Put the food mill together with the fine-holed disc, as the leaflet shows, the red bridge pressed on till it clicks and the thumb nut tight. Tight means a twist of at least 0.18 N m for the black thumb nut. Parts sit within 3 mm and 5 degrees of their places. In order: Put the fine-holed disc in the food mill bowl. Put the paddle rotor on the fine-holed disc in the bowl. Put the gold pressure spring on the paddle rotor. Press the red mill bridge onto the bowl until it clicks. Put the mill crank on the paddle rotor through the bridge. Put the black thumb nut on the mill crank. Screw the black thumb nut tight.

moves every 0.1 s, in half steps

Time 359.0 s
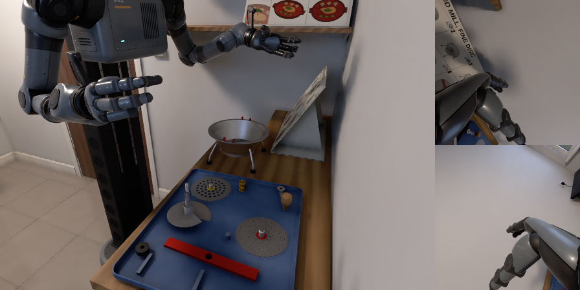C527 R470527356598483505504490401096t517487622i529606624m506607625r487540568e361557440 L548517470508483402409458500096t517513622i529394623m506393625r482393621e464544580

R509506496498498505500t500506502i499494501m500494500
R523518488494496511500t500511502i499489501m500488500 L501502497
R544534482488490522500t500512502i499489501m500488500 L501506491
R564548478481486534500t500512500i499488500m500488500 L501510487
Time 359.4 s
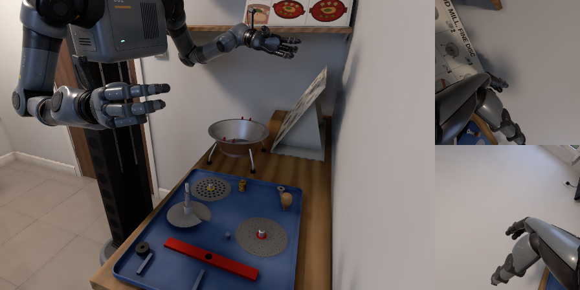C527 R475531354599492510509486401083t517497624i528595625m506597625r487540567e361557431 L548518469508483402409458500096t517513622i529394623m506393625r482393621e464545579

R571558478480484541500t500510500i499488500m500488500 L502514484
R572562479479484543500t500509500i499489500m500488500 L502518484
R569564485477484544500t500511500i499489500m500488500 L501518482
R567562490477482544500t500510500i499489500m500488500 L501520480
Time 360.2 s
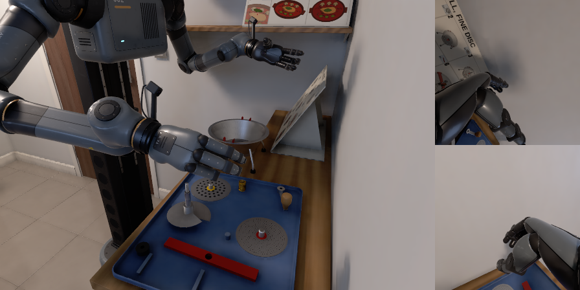C527 R505561349578558525548472417038t517519624i526573625m506573625r487540567e370535381 L548526461508483402409458500096t517513622i529394623m506393625r482393621e463552570

R551564503477482544500t500502500i500498500m500498500r500500499e574410416 L503518486
R548566506477484544500t500507499i500497500m500497500 L501514487
R543566506475484545500t501516496i499493499m500493498r500500498 L501510491
R539566510475482545500t500501500i500501500m500501500r500500501 L500506496
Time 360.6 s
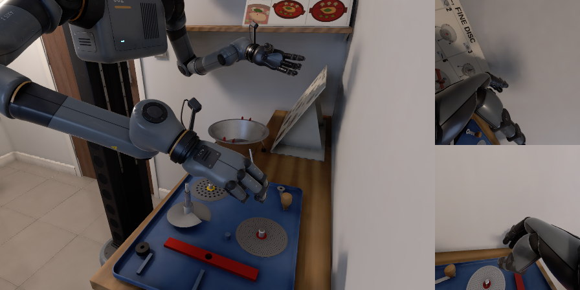C527 R515576350551584521566477429025t517526623i525567624m506568624r487540566e388519367 L549529458508483402409458500096t517513622i529394623m506393625r482393621e463554567

R533566512477482544500 L501504497
R533568517477484544500
R527566519477484544500
R519564520480484541500
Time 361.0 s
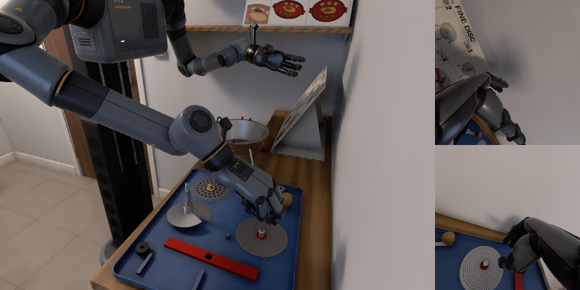C527 R521592352518598509580490441030t517524623i526570625m506570624r487540567e409512365 L549530457508483402409458500096t517513622i529394623m506393625r482393621e463554566

R509550518484488530500
R503532514489492520500
R497518508494496511500
R495510504498498505500
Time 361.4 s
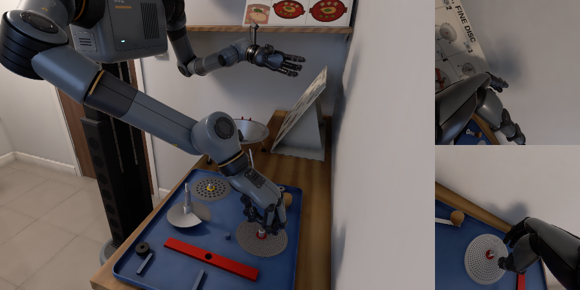C527 R522600355501600501585500447030t517523623i526570625m506571624r487540567e419513367 L549530457508483402409458500096t517513622i529394623m506393625r482393621e463554566

R497504503499498503500e506494500
hold
hold
hold
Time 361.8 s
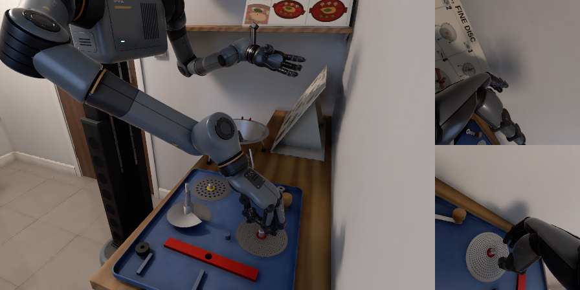C527 R522601355500600500585500448030t517523623i526570625m506571624r487540567e419512367 L549530457508483402409458500096t517513622i529394623m506393625r482393621e463554566

R501502502
R503512507t500501500
R508522514t501509498i500496499m500496499r500500499
R509528518t500502500i500498500m500498500r500501500 L500500500
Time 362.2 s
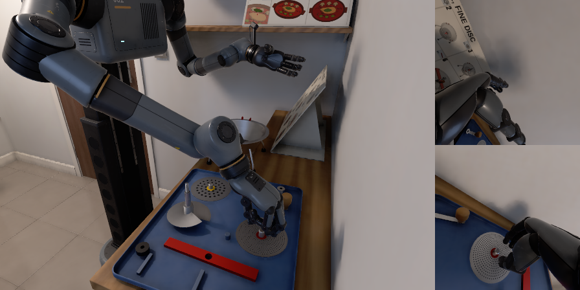C527 R523604357500600501585500448025t517528623i525568624m506569624r487540566e421514368 L549530457508483402409458500096t517513622i529394623m506393625r482393621e463554566

R507532517t500505499i500497500m500498500r500500499
R504530509t501516495i499492498m500492497r500500498
R502522504t500499500i500500501m500499500r500499500
R500518500t501509498i500495499m500495499r500500499
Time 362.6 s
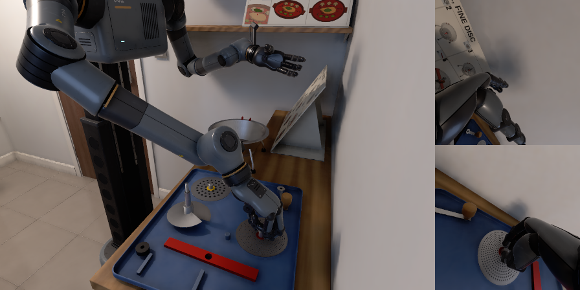C527 R524610359500600500585501448014t518534621i525565624m506565623r487540566e423518371 L549530457508483402409458500096t517513622i529394623m506393625r482393621e463554566

R499514498t499490503i500503501m500503502r500500502
Rr500500501
Rt499491502i500504501
Rt500497501i500504501
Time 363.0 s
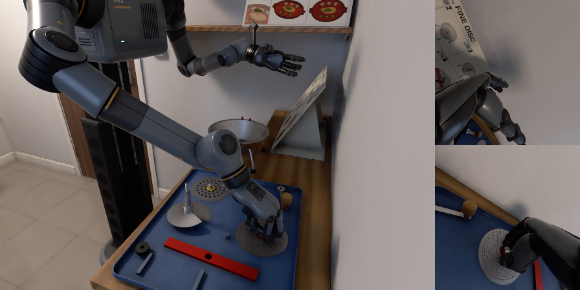C527 R524611359500600500585500448022t517527623i525565624m506566624r487540567e423520372 L549529458508483402409458500096t517513622i529394623m506393625r482393621e463554566

R500502500
Ri500503501
R499500498i500503501
R501496497
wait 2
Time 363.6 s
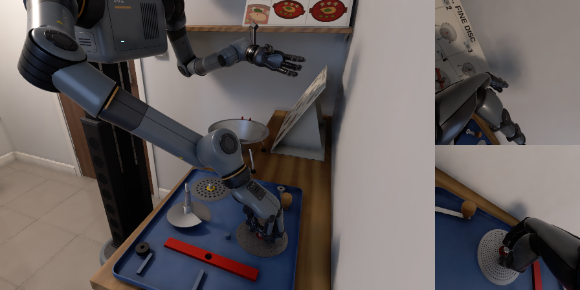C527 R524611359500600500585500448024t517527624i525568625m506566624r487540567e423519372 L549530457508483402409458500096t517513622i529394623m506393625r482393621e463554566

Ri500499500
Rt500506500i499493500m500496501
Rm500496500
Ri499493499m500495500
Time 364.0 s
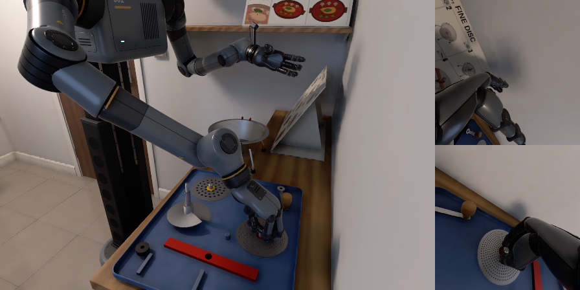C527 R524610359500600500585500448014t517532624i525562625m506563625r487540567e423519372 L549530457508483402409458500096t517513622i529394623m506393625r482393621e463554566

Rt500505500i499492500m500494500
Rt500505500i499493500m500495500
Rt500505500i500500499m500495500
Rt500500499m500494500
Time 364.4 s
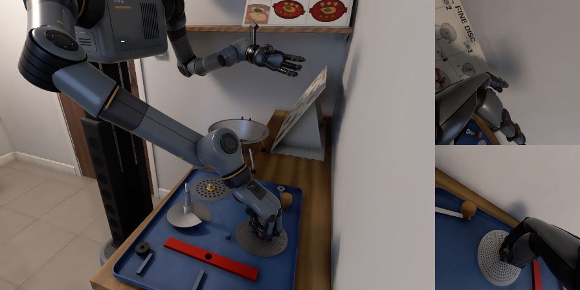C527 R524610359500600500585500448008t517534624i525559625m506557625r487540567e423519372 L549530457508483402409458500096t517513622i529394623m506393625r482393621e463554566

Ri500501499
Rt500505499i500495499m500499499
Rt501510498i499493499m500500498r500500498
Rt501512498m500499498r500500497
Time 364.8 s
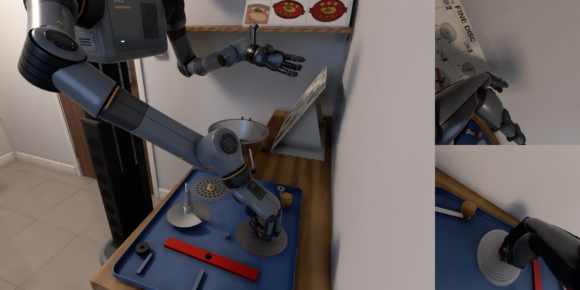C527 R524610359500600500585500448006t517535624i525559625m506556624r487540566e423519372 L549530457508483402409458500096t517513622i529394623m506393625r482393621e463554566

hold
Rt501509497r500500497
R500496500t501509497i499493498r500500497
R500486500
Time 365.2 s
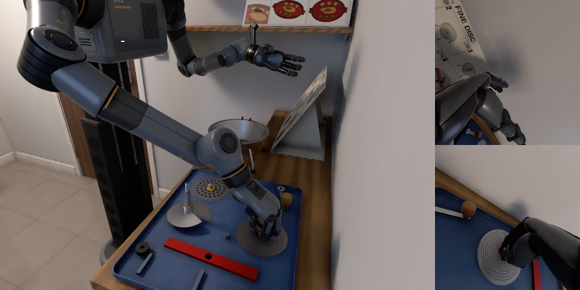C527 R524610359500600500585500448005t516536624i525560625m506556624r487540562e423519371 L549530457508483402409458500096t517513622i529394623m506393625r482393621e463554566

R500474500r500500497
R500470500
R500476500t502510497i499492497m500497499r500501497
R500488500t502511497i499491497e500486496
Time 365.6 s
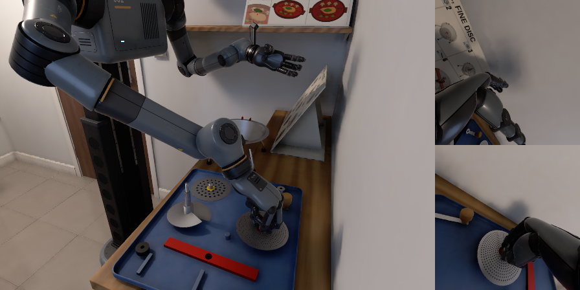C527 R524605359500600500585500448005t516536624i525559625m506555624r487541559e421516370 L549529457508483402409458500096t517513622i529394623m506393625r482393621e463554566

Rr500501498
R500498500t502512496r500501499
Rr500501499
R499488503
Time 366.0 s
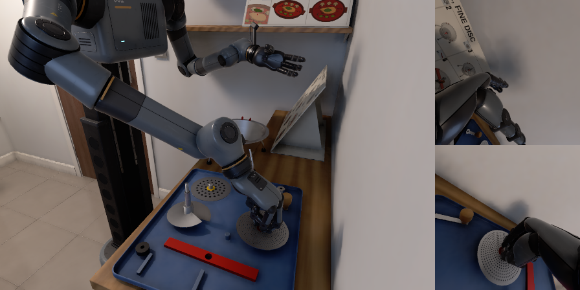C527 R524605359500600500585500448004t516536624i525559625m506555624r487542557e422515369 L549530457508483402409458500096t517513622i529394623m506393625r482393621e463554566

R499468507500498500500
R498446527499494498500
R495432552499492498500
R494432576500490500500
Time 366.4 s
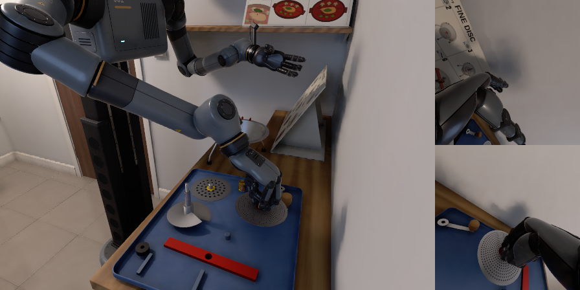C527 R523594365501600500587499451004t516537624i525559625m506555624r487542557e418510366 L549530457508483402409458500096t517513622i529394623m506393625r482393621e463554566

R493440589500490500500e494468490
R494452597502490499500
R494460602502490499500
R491468605500490500500
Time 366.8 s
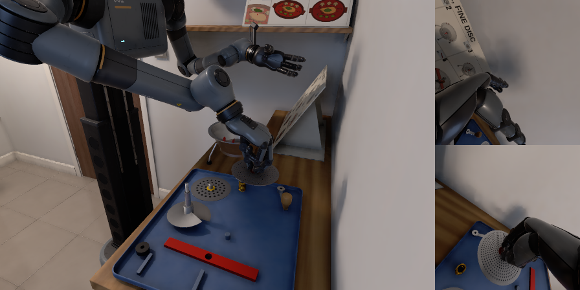C527 R522582389502600500591498458004t516537624i525559625m506555624r487542557e418506365 L549530457508483402409458500096t517513622i529394623m506393625r482393621e463554566

R491470605499490498500
R492474607501490497500e525504509
R491480605502490499500e531502511
R494482606500490500500
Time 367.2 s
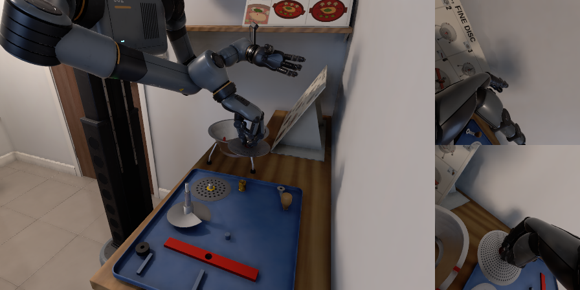C527 R520577412503600500594497465004t516537624i525559625m506555624r487542557e422507367 L549529457508483402409458500096t517513622i529394623m506393625r482393621e463554566

R492486607500490500500
R492488607499490498500
R490490608499490498500t502511497i499490497r500501499e547520531
R492494607502490499500e551516535
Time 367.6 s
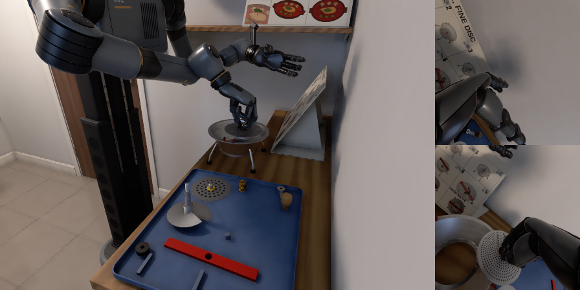C527 R518575433504600500596496471004t516537624i525559625m506555624r486542557e432512373 L549530457508483402409458500096t517513622i529394623m506393625r482393621e463554566

R493498604502490499500e549522541
R492504587500492500500e539524538
R494508565500494500500e531518533
R495508541501496497500e520510522
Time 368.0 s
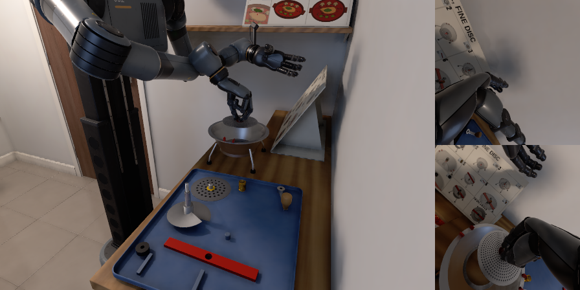C527 R517576453505600501597496477004t516536624i525559626m506555624r486543556e441516381 L549530458508483402409458500096t517513622i529394623m506393625r482393621e463554566

R496508521e509508511
R499506507e502506506
R499504503
hold
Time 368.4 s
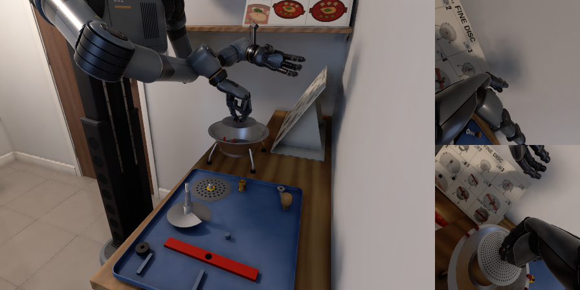C527 R517578456506600501597495478004t516536624i525559626m506555624r486543556e442517383 L549530457508483402409458500096t517513622i529394623m506393625r482393621e463554566

hold
hold
R499516498t503511496i499490496m500499499
R498534496
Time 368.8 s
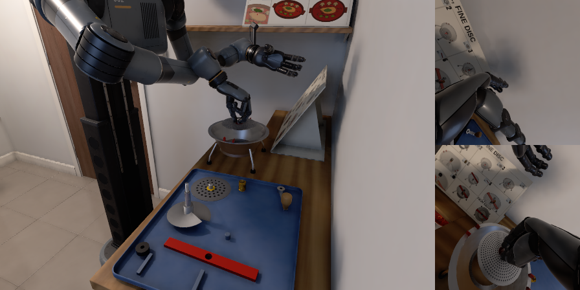C527 R517579456506600501597495478004t516536624i525559625m506555624r486543556e442518383 L549530457508483402409458500096t517513622i529394623m506393625r482393621e463554566

R498550496
R498560494
R497562497501500497500e490524508
R497560497e493522509
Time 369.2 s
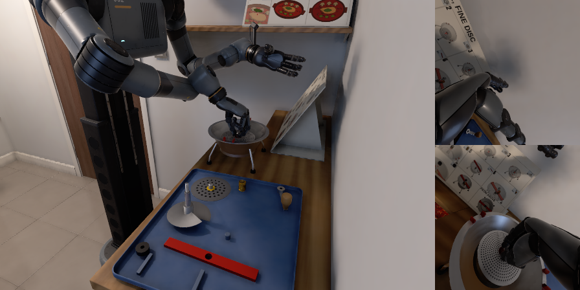C527 R516593455506600501597494478005t517536624i525559625m506555624r486543556e440524385 L549530457508483402409458500096t517513622i529394623m506393625r482393621e463554566

R499552498
R497544499
R500530500
R500518500
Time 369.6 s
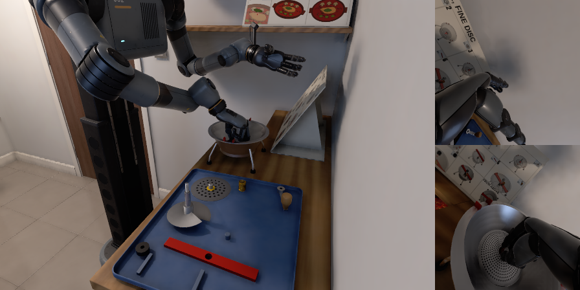C527 R516602454507600501597494478005t516536624i525558625m506555624r486543556e439528387 L549530457508483402409458500096t517513622i529394623m506393625r482393621e463554566

R498508501
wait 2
R500502500t501505499i500495499
Rt500499500i500499500m500499500
Ri500501500m500501500
Rt500498500i500502500m500502500
Rt500498500i500502500m500503500
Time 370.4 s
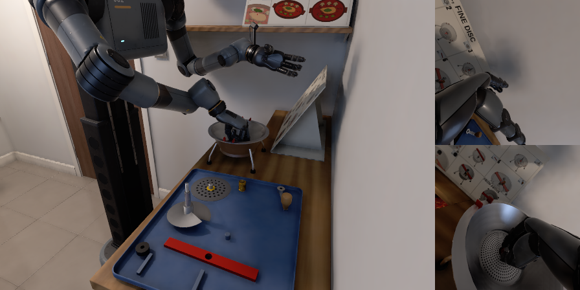C527 R516603454507600502597494478007t516534624i525560625m506556624r486543556e439529388 L549530457508483402409458500096t517513622i529394623m506393625r482393621e463554566

Rt500497500i500503500m500504500
Rt501491500i501507499m500510500r500498504
Rt501489500m500509501r500497506
Rt501489500r500498508
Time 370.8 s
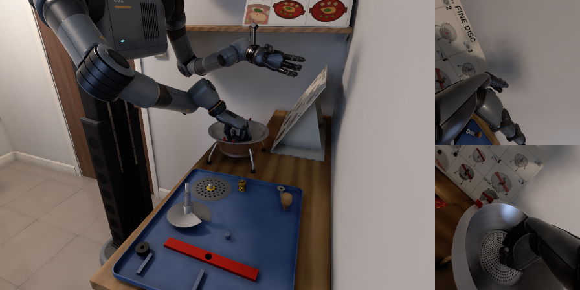C527 R516603454507600502597494478020t517529623i525566625m506565624r487541559e439529388 L549530457508483402409458500096t517513622i529394623m506393625r482393621e463554566

Rt500492500
R498492501r500500504
R498474501r500500503
R497450499t500502500e507474484
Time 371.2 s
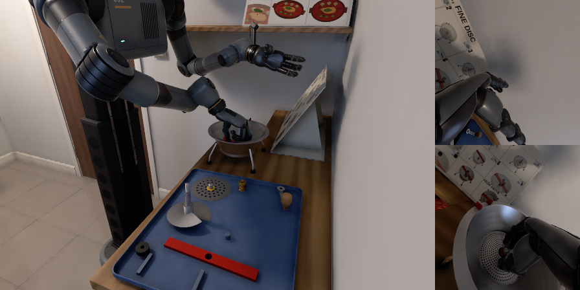C527 R516600455507600502597494478030t517521623i525568624m506567625r487540566e439528387 L549530457508483402409458500096t517513622i529394623m506393625r482393621e463554566

R497432497t500504500e507464480
R497432499t500504500e503468481
R497448499t500503500e504476488
R498466501
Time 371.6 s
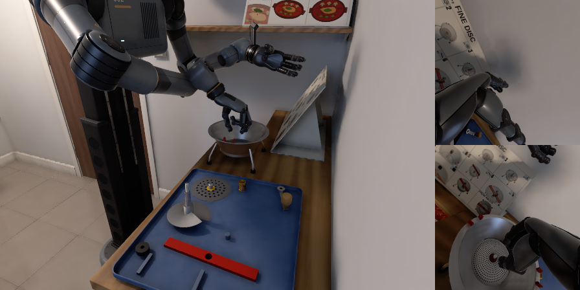C527 R515587454507600502597494478026t517525623i525568624m506567625r487540567e440521383 L549530457508483402409458500096t517513622i529394623m506393625r482393621e463554566

R500486500
hold
hold
R504484488504504498500t500493500i501506500m500507500
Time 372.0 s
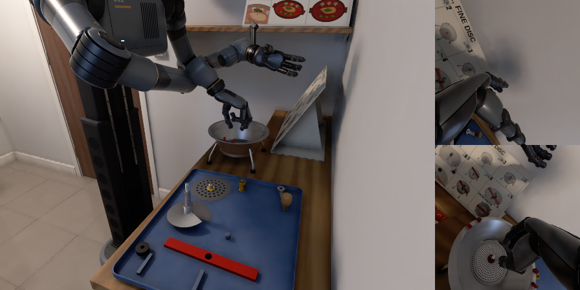C527 R515585454507600502597494478025t517526623i525568624m506567625r487540567e440521383 L549530457508483402409458500096t517513622i529394623m506393625r482393621e463554566

R505468470507508495500t500492500i501508500m500509500
R495468439512514493500
R483476412517518493500e425480442
R477484397519520492500e409476440
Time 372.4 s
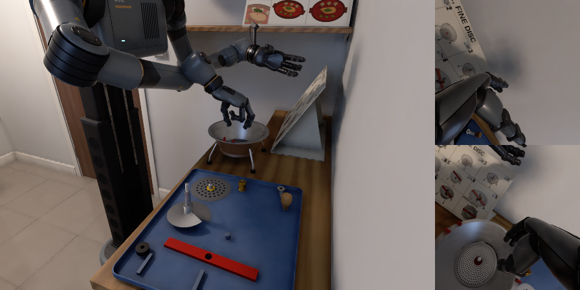C527 R514578442512599509594492468041t517518623i526576624m506576625r487540567e430517374 L549530458508483402409458500096t517513622i529394623m506393625r482393621e463554566

R471490393519520492500e402476449
R466494395518518491500e396474458
R461498399516518491500e398470468
R457502401517518493500e400468478
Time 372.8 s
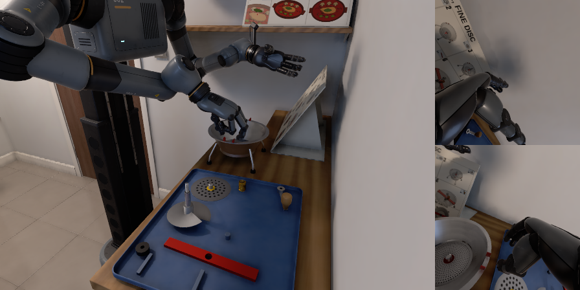C527 R507577419520596521588491454041t517518623i526576624m506576625r487540567e407511364 L549530457508483402409458500096t517513622i529394623m506393625r482393621e463554566

R454504402517518493500e401466486
R448506405515518494500e406464493
R444506406514518492500e409462500
R441508409516518491500e414462507
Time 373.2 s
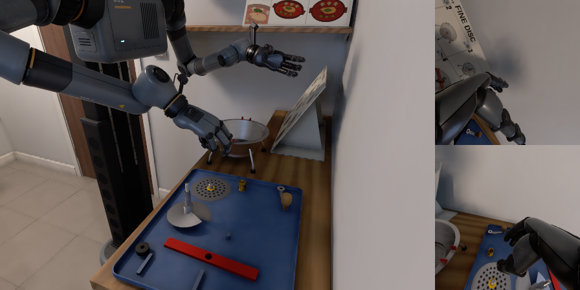C527 R496578398529591529581493441041t517518623i526576624m506576625r487540567e386503363 L549530457508483402409458500096t517513622i529394623m506393625r482393621e463554566

R438510411517518493500
R435512414517518493500
R432516418516518491500
R435520431514514492500
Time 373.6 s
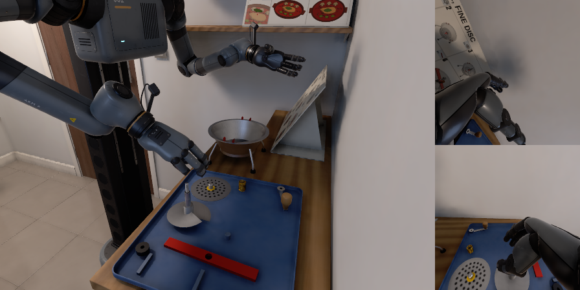C527 R482580379539585535571496430041t517518623i526576624m506576625r487540567e369496367 L549530457508483402409458500096t517513622i529394623m506393625r482393621e463554566

R443522445513512495500
R460520465509510496500
R478516483506508498500e467528520
R491512495504504498500e479522513
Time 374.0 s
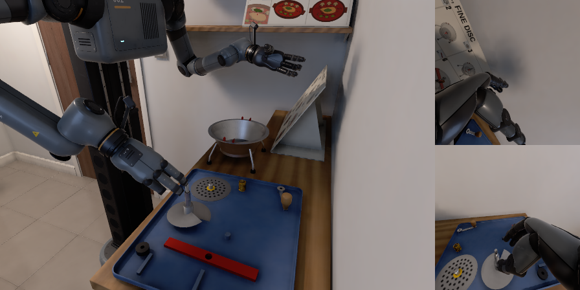C527 R473584370544581538566500425041t517518623i526576624m506576625r487540567e359500371 L549529457508483402409458500096t517513622i529394623m506393625r482393621e463554566

R496508502e493510505
Re499508503
hold
hold
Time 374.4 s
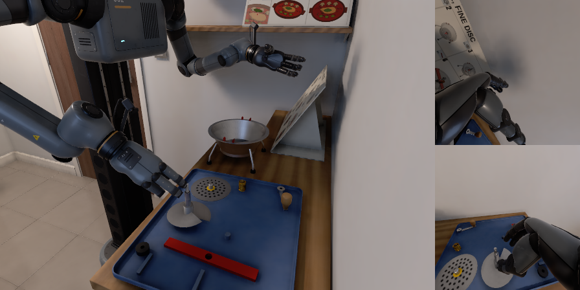C527 R472585370544581539566500425041t517518623i526576624m506576625r487540567e358501372 L549530457508483402409458500096t517513622i529394623m506393625r482393621e463554566

hold
R509516505
R519534510t500503500i500498500m500497500
R527542513t500505500i500496500m500495500
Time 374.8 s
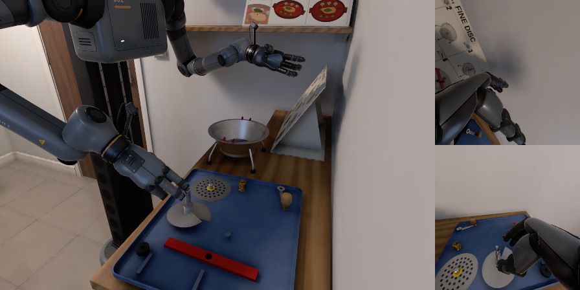C527 R474589371544581539566500425041t517519623i526576624m506576625r487540567e360506372 L549530458508483402409458500096t517513622i529394623m506393625r482393621e463554566

R527544513i500496500m500495500
R521538513t500504500i500496500m500496500
R514526514t500501500i500499500m500499500
R507512508t500506499i500497500m500497499r500500498
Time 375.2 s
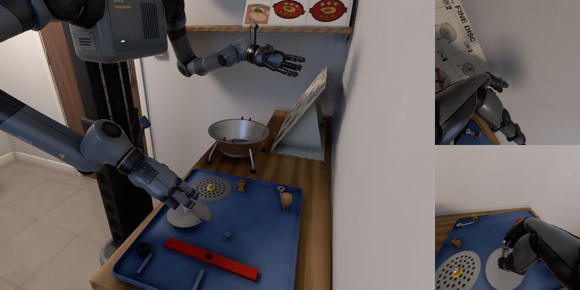C527 R479597374544581539566500425031t517523623i526571624m506570625r487540567e364515373 L549530457508483402409458500096t517513622i529394623m506393625r482393621e463554566

Rt500499500i500501500m500499500r500499500
Rt500504499i500497499m500497499r500500499
Rt499499501i500499500m500499500r500500501
R500500500t500502501i500497501m500496501
Rt500502501i500498501m500496501
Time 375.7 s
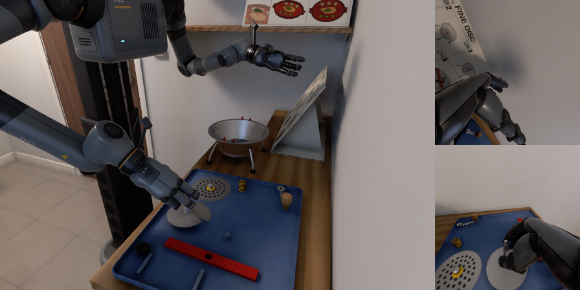C527 R479597374544581539566500425026t517526623i526569624m506567624r487540566e364515373 L549530457508483402409458500096t517513622i529394623m506393625r482393621e463554566

Rt500504500i500496500m500496500
Rt500505500i499494500m500494500
Rt500505500i499494500m500494500
Rt500504500i499495500m500495500
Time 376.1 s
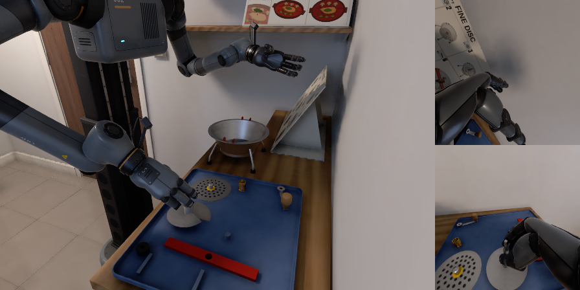C527 R479597374544581539566500425013t517531624i525562625m506560625r487540567e365515373 L549530457508483402409458500096t517513622i529394623m506393625r482393621e463554566

Rt500504500i499494500m500496500
Rt500504500m500499500
Rt500502499i500499499m500498499
Rt500506498i500498499m500496498r500500499
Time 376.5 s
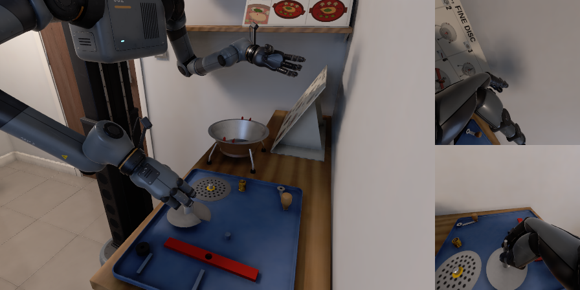C527 R479597374544581539566500425009t517533624i525559625m506559625r487540567e364515373 L549530457508483402409458500096t517513622i529394623m506393625r482393621e463554566

Rt501509497i500496498m500494497r500500497
Rt501510497
Rt501510497i500495498m500493497r500500497
Rt501510497i500496499r500500497
Rr500500497
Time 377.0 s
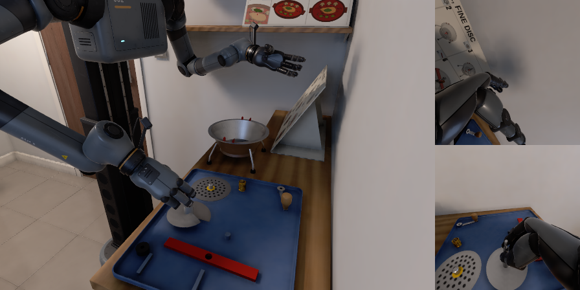C527 R479597374544581539566500425007t517534623i524557624m506558624r487540563e365515373 L549530457508483402409458500096t517513622i529394623m506393625r482393621e463554566

Rr500500497
hold
R500492500r500501497
R500484500
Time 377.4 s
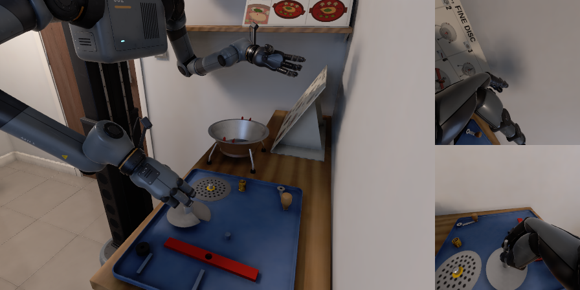C527 R479597374544581539566500425007t517534623i524557624m506558624r487541559e364515372 L549530457508483402409458500096t517513622i529394623m506393625r482393621e463554566

R500478500
R498476501r500501499
R498474501t501511497r500501499
R500474500t501512496i500495498m500493497r500501499
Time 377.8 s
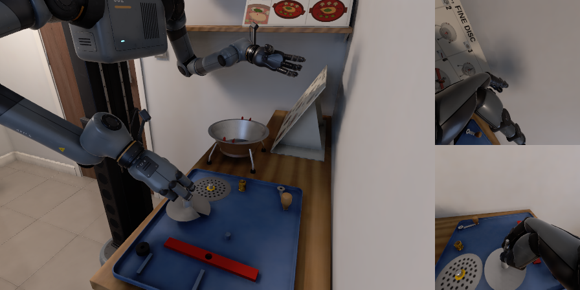C527 R479593374544581539566500425007t517534623i524558624m506558624r487542557e364510371 L549530457508483402409458500096t517513622i529394623m506393625r482393621e463554566

R500484500t501514496m500492497r500501499
Ri500494498
Rt501514495
Rm500492496
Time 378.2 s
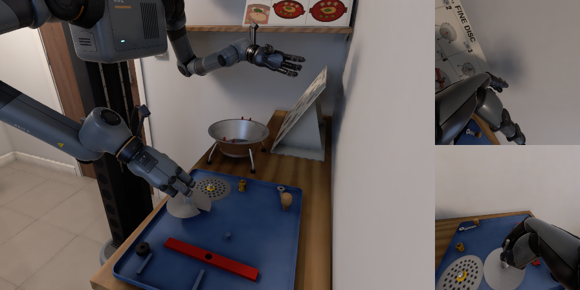C527 R479590375544581539566500425006t517535623i524558624m506558625r486543556e364508371 L549530457508483402409458500096t517513622i529394623m506393625r482393621e463554566

R502496499
R514482497500502500500
R529468497500504500500e527474482
R549452515498506501500
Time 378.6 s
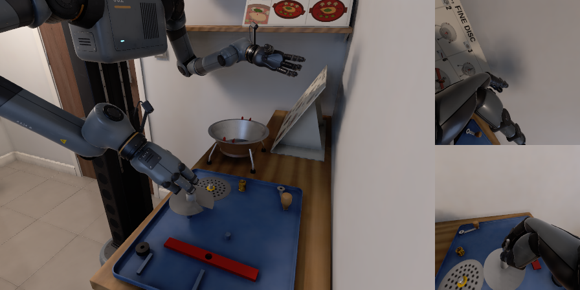C527 R481588374545581538565500424006t517535623i524558624m506558625r486543556e367506369 L549529457508483402409458500096t517513622i529394623m506393625r482393621e463554566

R566442534498508501500
R571444551498510501500
R570452565496508502500
R565458575496508502500
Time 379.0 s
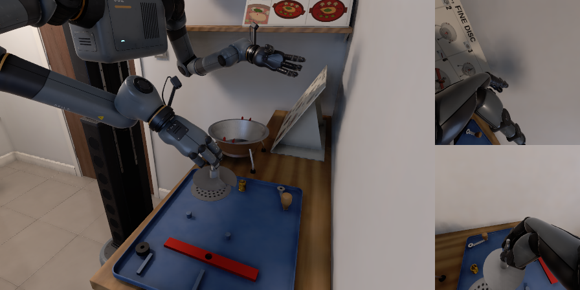C527 R496576382547581534560499420006t517536623i524558624m506558625r486543556e379506365 L549530457508483402409458500096t517513622i529394623m506393625r482393621e463554566

R561462581496508502500e572542497
R557468587498508501500e581544502
R554470590498510501500e584548509
R545470594498510501500e588552520
